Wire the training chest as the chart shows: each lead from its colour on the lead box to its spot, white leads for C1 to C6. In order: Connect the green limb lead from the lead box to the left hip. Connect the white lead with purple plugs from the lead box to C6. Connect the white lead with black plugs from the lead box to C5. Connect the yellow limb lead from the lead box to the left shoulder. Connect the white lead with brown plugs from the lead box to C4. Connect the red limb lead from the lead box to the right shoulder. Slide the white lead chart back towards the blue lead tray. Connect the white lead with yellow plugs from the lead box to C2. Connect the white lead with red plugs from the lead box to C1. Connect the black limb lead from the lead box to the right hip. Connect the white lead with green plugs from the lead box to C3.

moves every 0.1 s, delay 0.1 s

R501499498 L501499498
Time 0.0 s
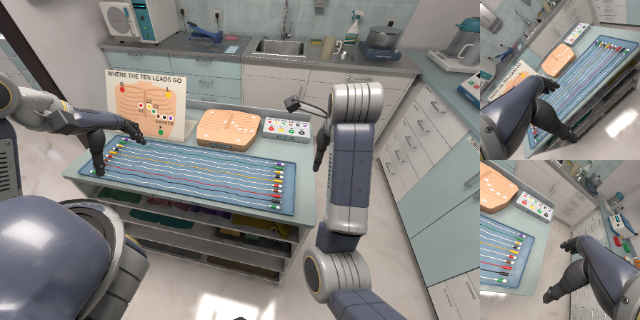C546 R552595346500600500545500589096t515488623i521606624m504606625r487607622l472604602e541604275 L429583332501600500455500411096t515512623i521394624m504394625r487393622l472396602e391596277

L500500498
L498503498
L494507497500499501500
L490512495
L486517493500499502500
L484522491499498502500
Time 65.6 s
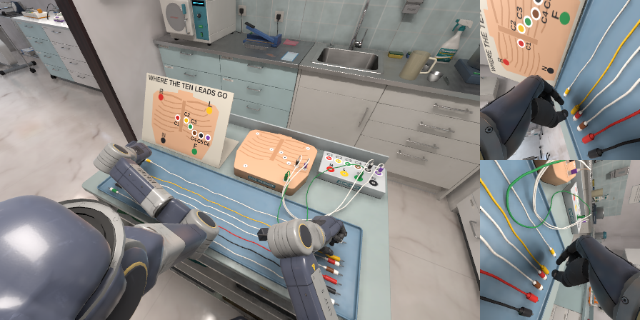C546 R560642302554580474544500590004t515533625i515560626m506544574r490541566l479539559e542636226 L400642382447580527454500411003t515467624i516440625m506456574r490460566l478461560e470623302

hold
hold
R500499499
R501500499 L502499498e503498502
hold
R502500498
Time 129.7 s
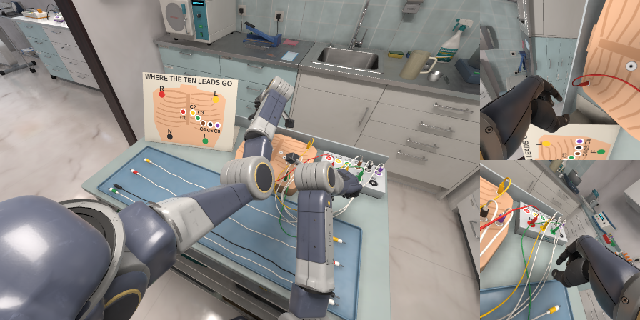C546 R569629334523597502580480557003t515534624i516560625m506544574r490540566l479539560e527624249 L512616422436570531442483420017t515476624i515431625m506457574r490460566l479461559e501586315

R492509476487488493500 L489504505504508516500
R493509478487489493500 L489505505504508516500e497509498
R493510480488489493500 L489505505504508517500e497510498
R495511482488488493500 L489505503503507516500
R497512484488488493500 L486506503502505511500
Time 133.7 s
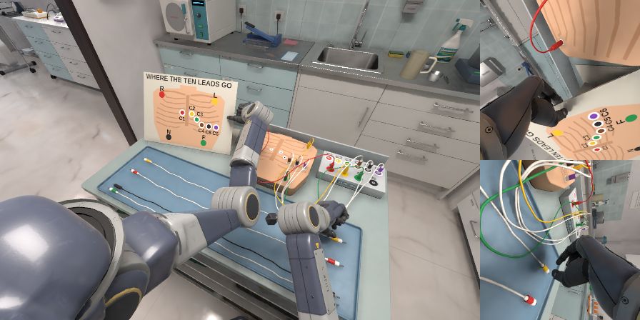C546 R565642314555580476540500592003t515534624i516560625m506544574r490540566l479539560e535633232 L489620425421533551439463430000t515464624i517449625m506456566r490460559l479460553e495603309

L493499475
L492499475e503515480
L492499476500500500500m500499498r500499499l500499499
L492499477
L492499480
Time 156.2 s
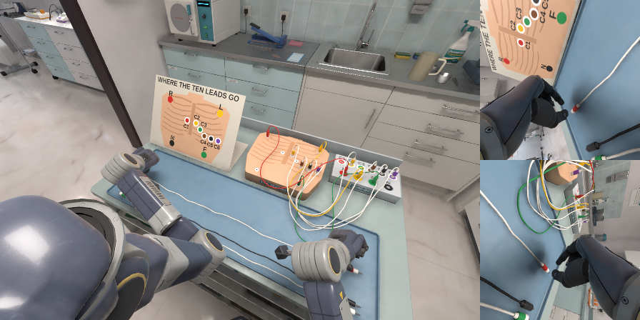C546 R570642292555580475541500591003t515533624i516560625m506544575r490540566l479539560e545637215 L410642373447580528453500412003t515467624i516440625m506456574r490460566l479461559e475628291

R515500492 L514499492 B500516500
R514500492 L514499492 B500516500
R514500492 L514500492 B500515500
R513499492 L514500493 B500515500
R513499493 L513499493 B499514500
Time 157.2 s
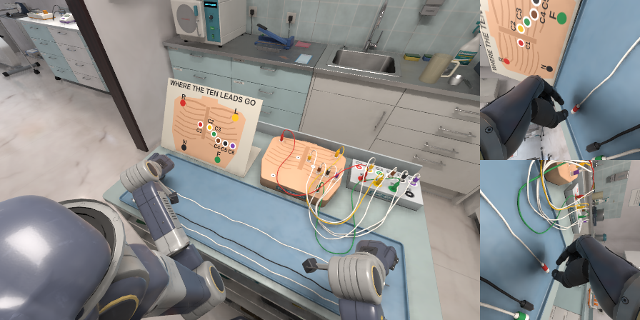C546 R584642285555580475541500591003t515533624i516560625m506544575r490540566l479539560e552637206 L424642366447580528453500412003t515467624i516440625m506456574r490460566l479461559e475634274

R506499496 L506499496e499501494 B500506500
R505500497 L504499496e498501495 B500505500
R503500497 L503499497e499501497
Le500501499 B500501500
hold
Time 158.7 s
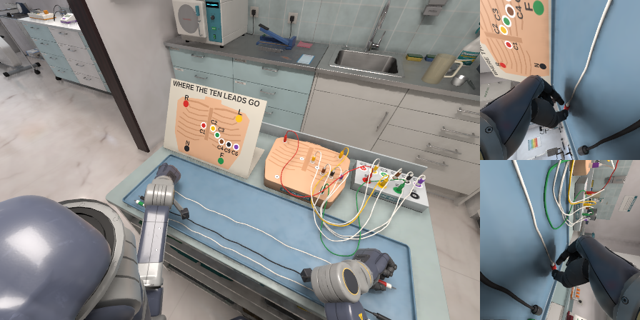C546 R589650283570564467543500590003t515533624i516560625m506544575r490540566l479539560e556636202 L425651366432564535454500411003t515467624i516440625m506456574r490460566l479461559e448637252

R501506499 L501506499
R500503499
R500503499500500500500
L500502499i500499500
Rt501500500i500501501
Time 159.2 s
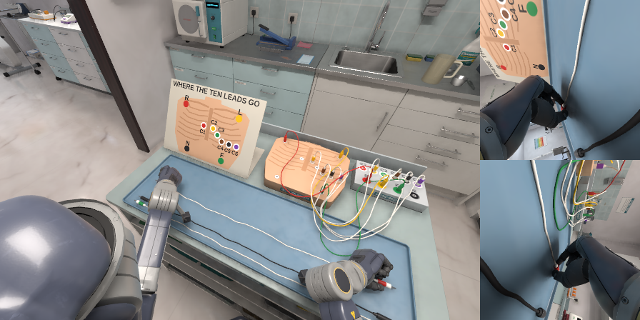C546 R589652284572561467543499590003t515533624i516560625m506544575r490540566l479539560e556636203 L425652366430561537453500412003t515467624i516440625m506456574r490460566l479461559e443635250

Rt500505500i500497500 Lt500495500i501504500
Ri500496500 Lt500496500
R500499499t501505500i501495500 L501499499500499500500t500496500i500505500
R499493500499501500500t501503499i501497499m500500499 L502493498i501503499
R495488497499501499500t501505498i501494498m500500497r500500497l500500498 L501488494500499501500t501496499i501505498m500500497r500500498l500500498
R490489491499501498500t500504498i500496498 L499488486501499502500i501504498r500500497
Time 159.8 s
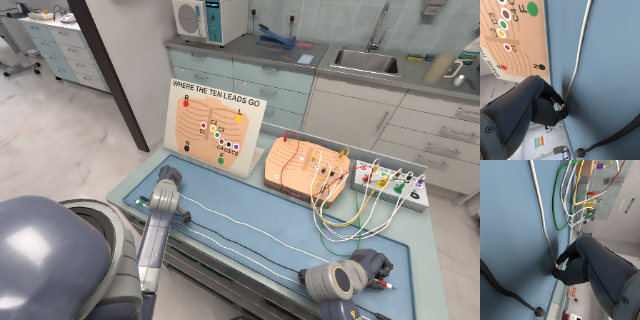C546 R589651284572561466543500590001t515535625i516558626m506544574r490540566l479539560e555637203 L426651365430561537454500411001t515465625i516442626m506456574r490460566l479461559e443635249

R486493485499501498500m500500497r500500497l501500497 L497492479501499502500t501493498i501506498m500500497r500500497l500500497
R484497482m500500497r500500497 L496497476m500500497r500500497
R483499482t501504499m500500497r500501498l501501498 L497499475m500500497r500499498l500499498
R483500482 L497500475
R483500482 L497500475e480483477
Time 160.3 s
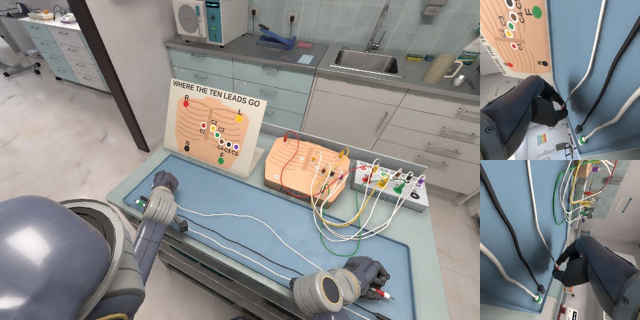C546 R581648277573559465544500590001t515535624i516558625m506544570r490541562l479539556e559636201 L424648355428559537455500411000t515464625i516442625m506456569r490460562l478461556e431630240

R483500481 L496500474
R483500481 L496499474
R483500482 L496499474
R484501482 L496501475500500501500
R485503481499501499500 L495503476
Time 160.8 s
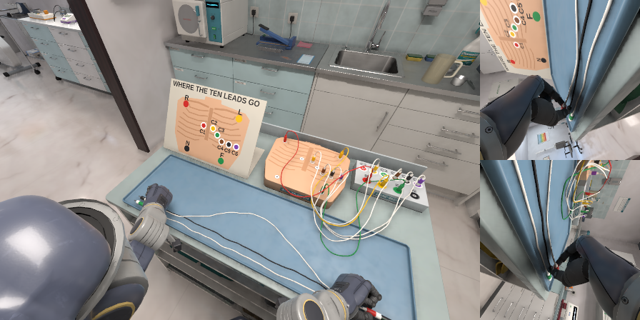C546 R572648267573559465544500590001t515535624i516558625m506544569r490541561l479540556e564634198 L422648341428559537455500411000t515464625i516442625m506456569r490459561l478460555e423620226

R489503485499501498500e499500495 L495503482500499501500
R495502493e495500495 L498501492
L500501498
hold
L500500500
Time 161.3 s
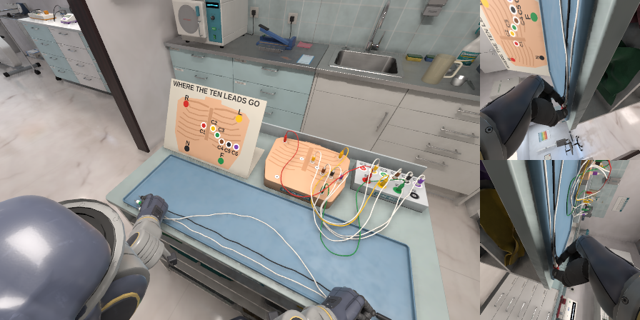C546 R567649261574557464545499590001t515535624i516558625m506544569r490541561l479540556e565634197 L421649334427558536455500410000t515464625i516442625m506456569r490459561l478460555e423615218

hold
hold
R500501499 L500501499t500495499i500505499r500500499
R500502499t500503499i501497499 L500502500
R500503500 L500503500i500504499r499500500
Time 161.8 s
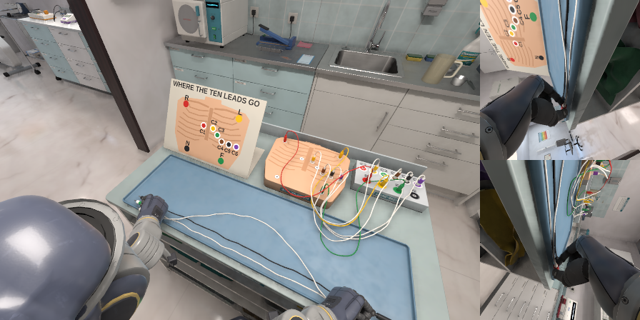C546 R567649261573557463545500589001t515535624i516558625m506544569r490541561l479540556e565634197 L421649334427558536455500410000t515464625i516442626m506456568r490459561l478460555e423615218

R500503500i500498499m500500501 L500503499t501496499m500500501r500500501l501500501
R500502499r500500501
Rt501503500l500500501 Lm500500502r500500501
Rt501502500i500498500 L500502500500500500500
Rm500499501 Lr500500501
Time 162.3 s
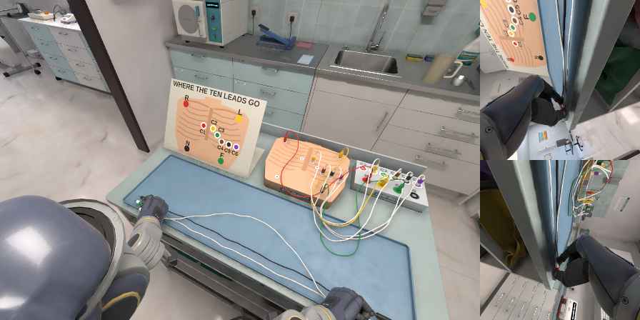C546 R567650261573557464545500589001t514535624i516558625m506544570r490541562l479540556e565634197 L421650334427557537455500410000t514464625i516442626m506456570r490459562l479460556e424615218

L500501499l500500501
R500499500t502504499i501496499 L501499499t502494499i501505499
R499491502500500501500t502508497i502492497m500500499 L505491499500500499500t503490497i502510497
R498482506501500502500i501492497m500500497r500500497l500500498e488504505 L510481499499500497500t502486495i502514495m500500497r500500497l500500498
R499473512505501506500t500506498i500494498e483505509 L518471502498499493500t501491497i501510497
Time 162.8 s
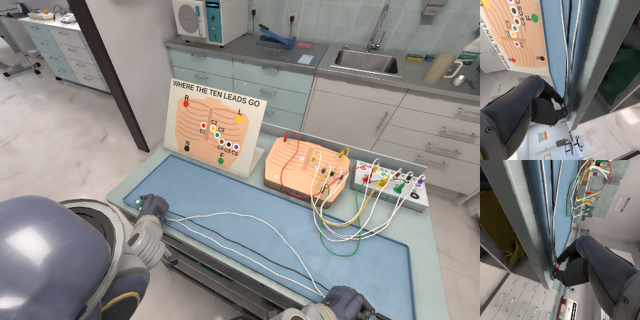C546 R566647262573558463545500589000t515536624i517558625m506543570r490541562l479540556e564634197 L422647334427558536455500410000t515463625i516442626m506456570r490459563l479460557e423615218

R502468519508502510500m500500497l500500498 L526467506496498489500t501493498i501508498m500500497
R506468527508503511500m500500497r500501498l500501498 L534468510495498487500m500500497r500499498l501499498
R510470532508503511500m500501498 L539471513495498487500
R514473534508502511500 L540475514496498488500r500499498l500499498
R515477534508502510500t502508498i501493498m500501499 L539478514496498489500e557530555
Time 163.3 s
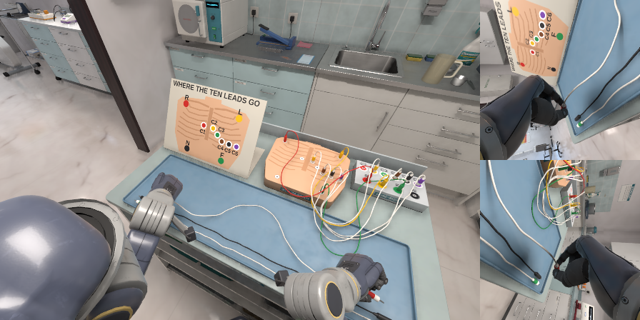C546 R569631276558575470549497587000t514536624i516558625m506544566r490542559l478541553e552637209 L440631339441575529459503409000t515464625i516442626m506456566r490458559l479459553e430628236

R516480534508502509500t502509497i502492497m500500498r500501499l501500499 L540480514496498489500e569520553
R517482535508502509500t502511497i502490497m500500498r500501498 L541482515496499490500e578509547
R518483536507501509500t502512497i502488496m500500498l500500498 L542483516497499490500e576498542
R518483538507501509500t502513496i502487495 L543483518497498490500e569488537
R519485538508502508500l500501499 L544484519497498490500e559482530
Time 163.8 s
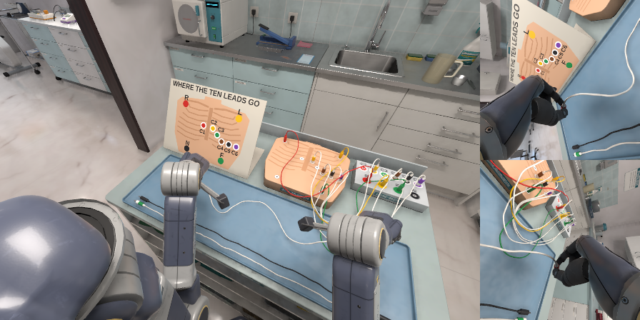C546 R577621296542588479553495585000t515536624i516557625m507545564r490543557l478541552e542635231 L463622347457587522462504408000t515464625i516442626m506456566r490458558l478459553e467636263

R520486538508502508500r499500499 L545485519497498490500
R520487538507502509500t502513495i501487495 L544486518497499490500
R520488539507502509500 L544487519497499490500
R520490539508502509500 L544489520497498489500
R520491539508502509500 L544490520498498489500
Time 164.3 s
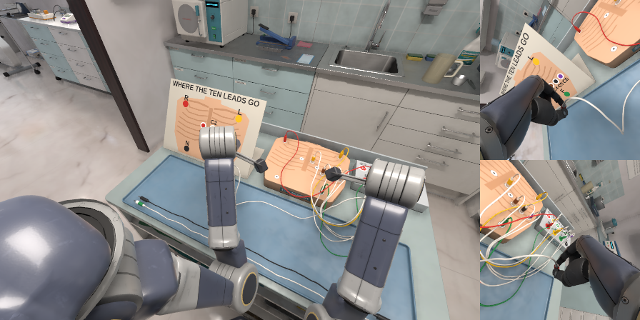C546 R588615319526596489558494581000t515536624i516557625m507545563r489543556l478542551e541625254 L488615358474595514465504406000t515464625i516442626m506456566r490458558l478459553e493625276

R521492539508502509500 L544490519498499490500
R521493539508502509500 L544491519497499489500e523477511
R521495539508502510500 L544492520497499488500
R521496540508502510500e511475523 L545493520497499488500t501490497i502510497m500500499
R521498540509502511500 L544495521497498488500t501489496i502511496m500499498r499499499l500500499e511482514
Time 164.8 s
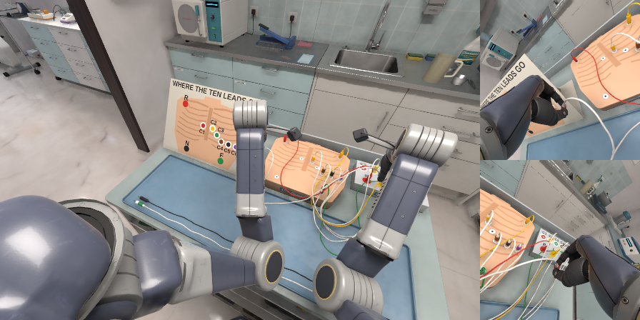C546 R600611342507600502562494578000t515536624i516557625m507545563r489543556l478542551e546612269 L514611369494600507469505405000t515464625i516442626m506456566r490458558l478459553e506613283

R521500539510503512500 L543497521496498487500t501487496i502512496
R520502537510503512500 L542499521496498486500t501486495i502514495r500499498
R519505534510503512500 L543501521496498485500t502485495i502515494m500500499
R517508530510503513500 L540504520496498484500l500499499
R515511526511503513500 L537507519495498483500t502485495
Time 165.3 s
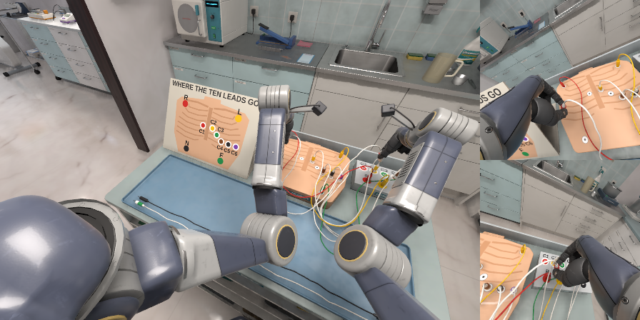C546 R611611363484597520567496574000t515536624i516557625m507545563r489543556l478542551e556598278 L540610380519598499474504404000t515464624i516443626m506455563r490457556l478459551e511602290

R512514522511503513500 L531511516495497482500
R510518517510503513500 L525515514495497482500
R507521512509503512500 L518519511495497482500
R505525509508503511500 L512523509495497483500
R503527506506502507500 L507527506497498488500
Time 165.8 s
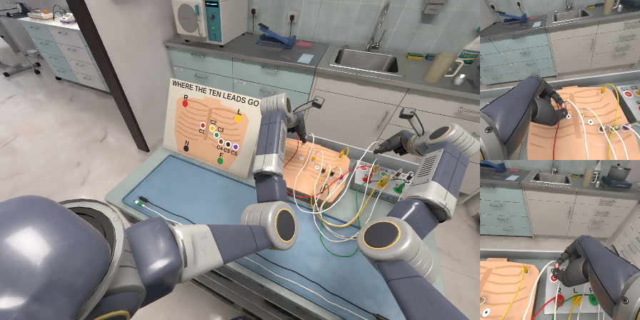C546 R617620375464585538571499570000t515536624i516557625m507545563r489543556l478542551e565593279 L556617388549586490479501402000t515464624i516443626m506455563r490457556l478458551e511598295

R501527503 L504529503499499494500e495507500
R499523500t502510497i502490497 L501526501t502488496i502512496e496505500
R499517499t502506498i501495498 L500520499t501492498i501507498
R499511498t501506498r500500501l500499501 L498512499m500500501r500500501l501501501
Rm500500501 L499504499r500501501
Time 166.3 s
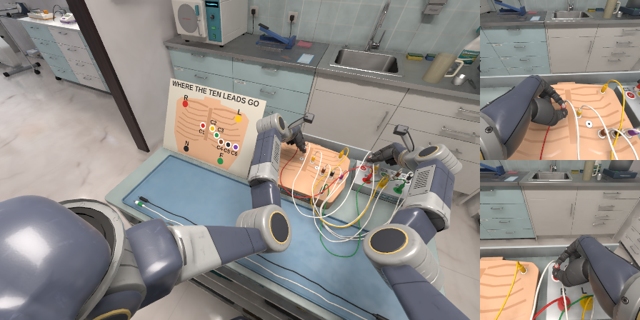C546 R618632377461582542572500569000t515536624i516558625m507545563r489543556l478542551e568596277 L559631390556582489480500402000t515464625i516442626m506455563r490457556l478458551e509602294

Rl501499501
Rt501506499m500500502r500500501l501500501 Lm500501501r500501501l501500501
hold
hold
hold
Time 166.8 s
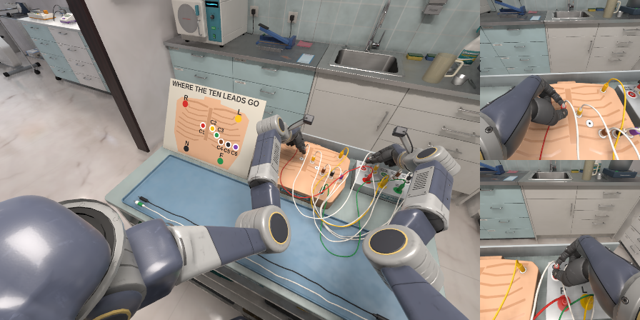C546 R617633376461582542572500569000t515536624i516558625m507545565r490543558l478541552e568596277 L559632390556582489480500402000t515464625i516442626m507456565r490458558l479459552e509603294

R498498499 L498499499
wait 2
L499499499
hold
R499500498500500501500 L499500499
R499502498 L499502499499500499500
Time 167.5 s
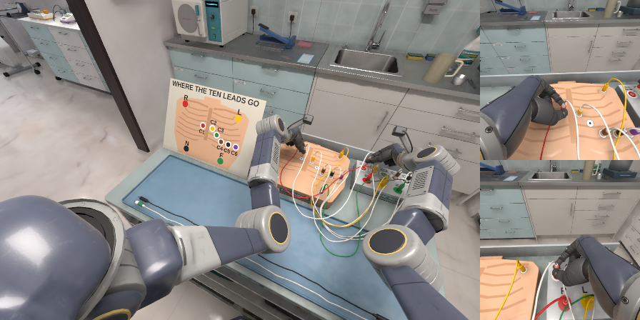C546 R617632377461582542572500569000t515536624i516558625m507545565r490543558l478541552e568596277 L558632390556582489480500402000t515464625i516442626m507456565r490458558l479459552e509603294

R499504498500500501500 L499504499
R499504498 L499504499
R499503498500500501500 L499503499
R499502498 L499502499
R499502498 L499502498
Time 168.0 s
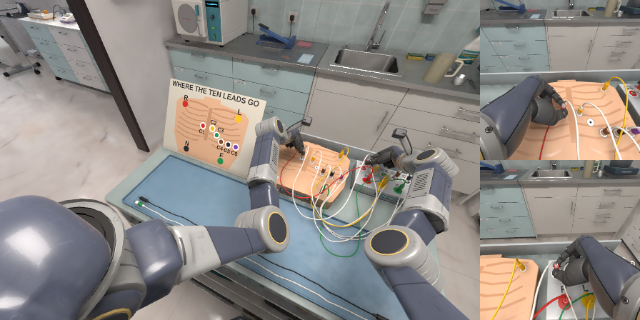C546 R617635376459581541572501569000t515536624i516558625m507545565r490543558l478541552e568596277 L558634390557581488480499402000t515464625i516442626m507456565r490458558l479459552e508603294

R499503499 L500503498
R499503499 L500503499
hold
Rt501508498i501493498 Lt502491497i502509497
Rt501509497i501491498m500500499r500500499 Lt502490497i502510497m500499499r499499499
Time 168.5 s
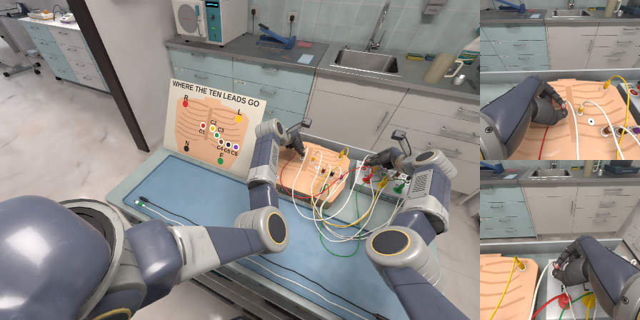C546 R617636376459581542572501569000t515536624i516558625m507545565r490543558l478541552e569597277 L558635390557581488480500402000t515464625i516442626m507456565r490458558l479459552e508604294

Rt501510497i501490497l500500499 Lt502488496i502512496l500500499
Rt501512496i502488496m500500498r500500498 Lt502487495i502513495
Rt501513496i502487496 Lt502486495i502514495m500500499r500500499
Rt502514495i503486495r500501499 Lt502485495i502515494
Ri502486495 Lt501489497i501511496m500500499
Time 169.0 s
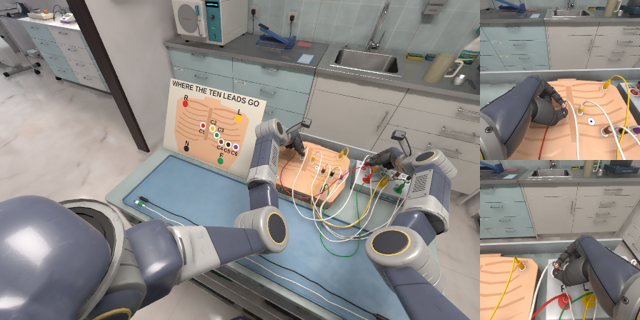C546 R617636376459581542572501569000t515536624i516557625m507545563r490542556l478541551e569596277 L558635390557581488480500402000t516463624i517443626m507455564r490457557l478459551e508604294

R498501499t503522492i504479491m500500501 L499501499t502484494i502516493
R498504499499500499500t504528488i505473487 L499503499t503474489i504524489m500500501
R498506499t504532485i506470484 L499506499t504467484i506531484
R498508499498500498500m500501500 L500508499m499500500
R499509499497500497500 L500508499m500500499
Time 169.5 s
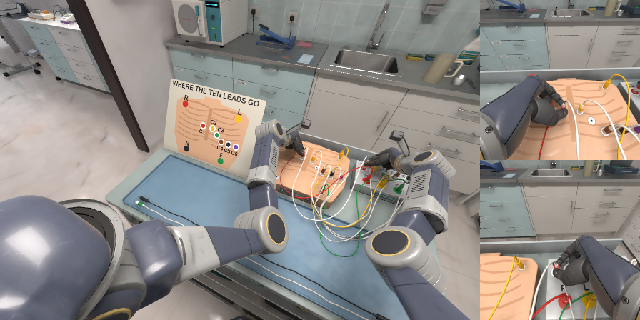C546 R617637377460582541572501569000t514537624i516557625m507544563r490543556l478541551e569597277 L558636390557581488480500402000t516463624i517443625m507455564r490457556l478459551e508604295

R499510499496500497500i506469484 L500509499
R499511499496500497500 L500511499
R499513499496500498500 L500512499
R498513499 L500511499
R499511498
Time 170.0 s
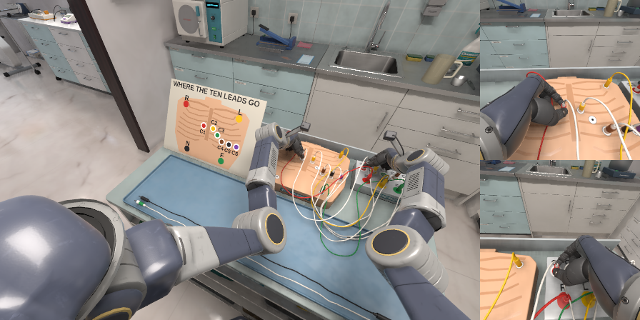C546 R618639377465586537573500569000t514537624i516557625m507545562r490543556l478541551e570596278 L559638391558581489480500402000t516462624i516443626m507455563r490457556l478459551e508605295

hold
hold
R499506498t504529487i505472486l500501499 L500505499t502472487i505529486r500499499
R499502498t504526489i505474488 L500502499t501480492i503520491
R499501498t503519493i503481492m500500502r500499501l501500501 L500502499t501493498i501507498r500500499
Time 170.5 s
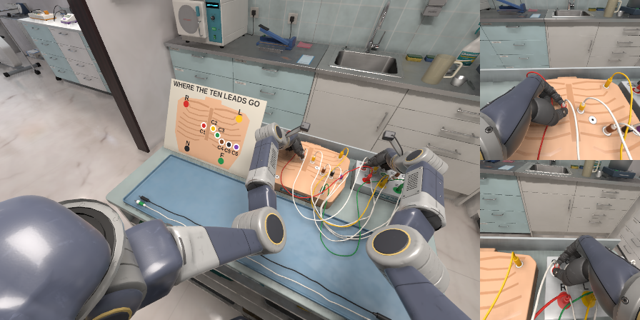C546 R618639377465586537573500569000t514538624i516557625m507545562r490543556l478542551e570596278 L559638391558581489480500402000t516462624i516443626m507455563r490457556l478459551e508605296

Rt501504498i500495497m500499506r500499504l501498505 Lt500501500i499499500r500501500
Rt501494500i500505500m500497509r500496507l501497506 Lt500501500i499498500
Rt501493500i500506500m499499510r500498508l501498506 Lt500502500i499497500
Rt501493500i499506500m499500508r500499505 Lt500503500i500496500
R500501498500500500500t500497500i499503500m499502506r500500502 Lt499505500i499495500m500501505r500502503l500500503
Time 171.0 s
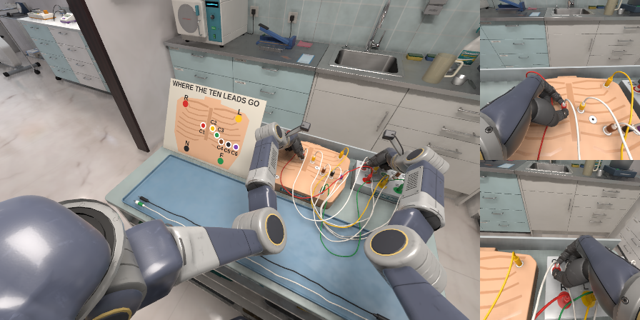C546 R617639376465586536573501569004t515533624i516561625m507542570r490540563l479539557e569596277 L558638390557581488480499402002t517465624i517440626m507455563r490458556l478459551e507605294

Ri499500500m500501505r500500501l500500502 Li499497500m500501504r500502506l500501503
Ri500499500m500501504r500500501 Lt499502500m500501507r500501505l501502506
Rl500500501 Lm500500504r500500503
L499498500t499500500m500499504r500500502l500500503
R501498498m500501501 L499496500m500500502r500500502l500500502
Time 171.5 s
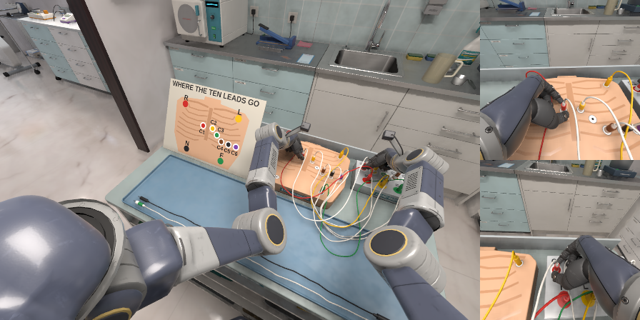C546 R617639376465587536573501569008t515530624i515563625m506543576r490540566l479539560e569596277 L558638390557581488480499402008t516470624i515436626m507456570r490460562l479461557e507605294

R501494497 L497494499m499500502r500500502l500500502
R501488493m500501500 L491489495m499500502r500500502
R499483489500500500500 L484483491m500500502r500500502
R493478482498499497500m500500499e484506501 L476481482502501505500m500500502
R485476476495498494500t500503500i500497500m500500498 L469482473503502510500t500497500i500504500r500500501e502510482
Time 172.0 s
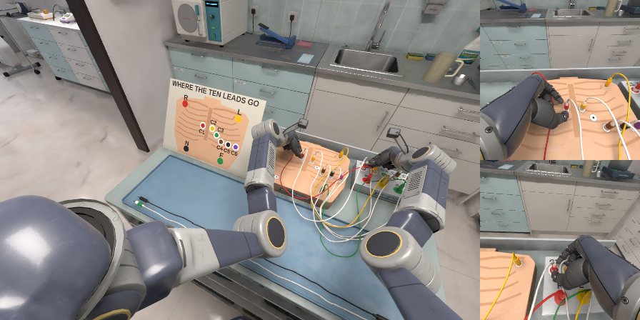C546 R617634374465587536573501569009t515530624i515563625m506544577r490540566l479539560e566598276 L554634388557581488480500402008t515470624i515436626m506456573r490460565l479461559e507606292

R479477471494497492500t500502500m500500497 L464486467503502512500t500495499i500506498e500513479
R475480467493496491500t501507499i501493498m500500497r500500498l500500498 L461489465503502512500t500497500i500503500e495516479
R474483466492496490500t500499500i500499500m500500499r500500501l501500500 L460492465503502511500e491518481
R474485465493497491500t500503499i500496499r500500499l500500499 L459494466503502511500e489518483
R474488464493497492500t499499501i499502501m500500501r500500501l500500501 L458497467503503511500e487517485
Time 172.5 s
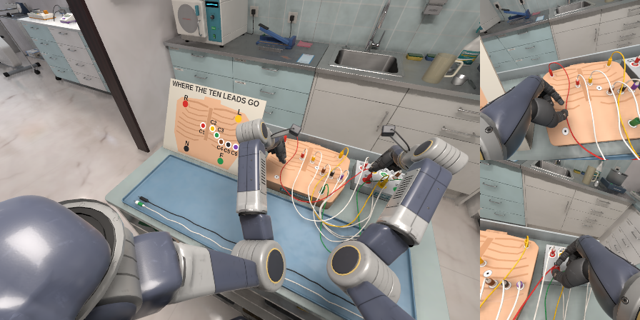C546 R607623358478594524569497572001t516535623i516558624m506544573r490540565l479539559e552607273 L534627372539592493478502403003t515466624i516440626m506456574r490460566l479461559e506615280

R474491463493497492500t500502500i500499500 L458498468502502510500
R474493463494497492500t500499501i500502501 L457499469502502510500
R475494462494497493500 L455499470502502510500
R476496461493497493500 L454500472502502510500
R476498461493497493500 L453502474502502510500
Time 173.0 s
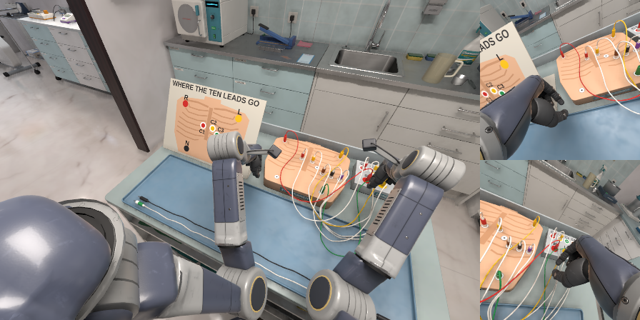C546 R594619337492599513565495576003t515534624i516559625m506544574r490540566l478539560e543617264 L510625355521598498474504404003t515466624i516440626m506456574r490460566l479461559e496625272

R477499460494497493500 L453503477502502510500
R479501459494497493500 L452503479503502510500e477511492
R480503459493497492500 L450503481503502510500
R482505459493498492500 L450504482502502510500
R483507458493498492500 L450505486502501511500
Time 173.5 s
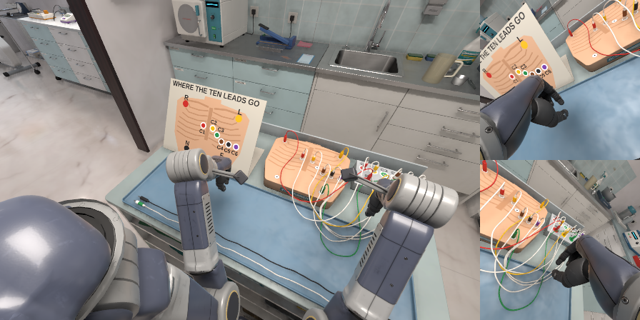C546 R583619315506600502560495580003t515534624i516560626m506544574r490540566l478539560e539627250 L483627343503600504470504405003t515466624i516440626m506456574r490460566l479461559e482632267

R485509458493497492500 L450506489503501511500
R487511458493497492500 L449507492503502511500
R489513458493497491500 L449507495503502511500
R491516458492497491500 L450508498504502511500
R494518459492496490500 L450509501504502512500
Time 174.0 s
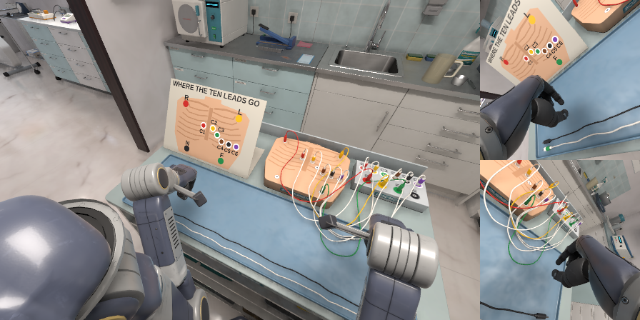C546 R576624292523597491556495583003t515534624i516560626m506544574r490540566l478539560e542636228 L454630339482598509466503406003t515466624i516440626m506456574r490460566l479461559e467637262

R497520461492496490500 L451511505504502513500
R500522465492497490500 L453512509505502514500
R502522471492497490500 L459513511505502515500
R504521476492497490500 L465514511505502514500e471498477
R505519483492497490500e523491475 L474514510505502514500
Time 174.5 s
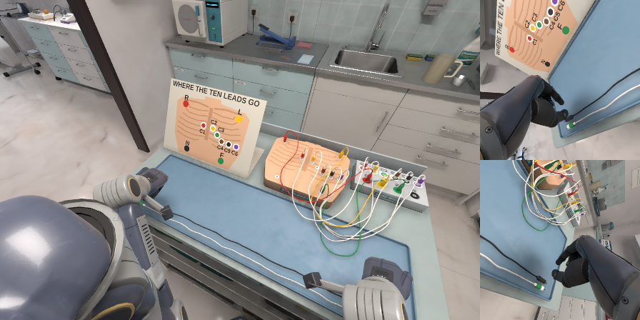C546 R575635272542588479549497587003t515534624i516560626m506544574r490540566l478539560e556636199 L427636343459590518462501408003t515466624i516440626m506456574r490460566l479461559e458637256

R504516489493497491500e518493484 L483513508505502513500
R503509494496498495500 L492509504503501508500
L498503501
hold
hold
